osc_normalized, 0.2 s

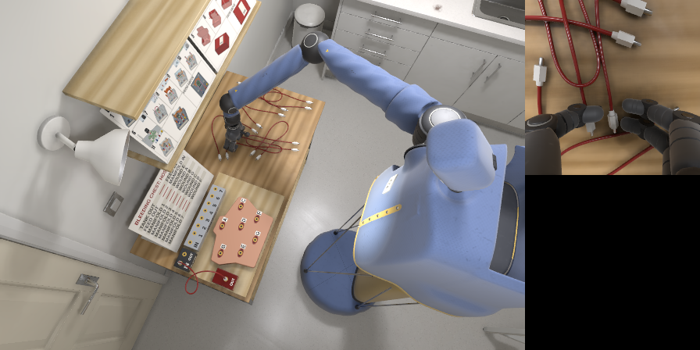R 836 -291 832, 0 0 -100, 11 99 0, 25, tips 0 -25 158, 15 23 160, -15 23 160. Base. Camera 389 439 2438, 14 -35 -93, -93 -37 0

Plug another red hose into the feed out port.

[0.002, 0.000, -0.027, 0.000, 0.000, 0.000, 0.67, 0.000, 0.000, 0.000, 0.000, 0.000, 0.000, 0.000, 0.000, 0.000, 0.000, 0.000, 0.000]
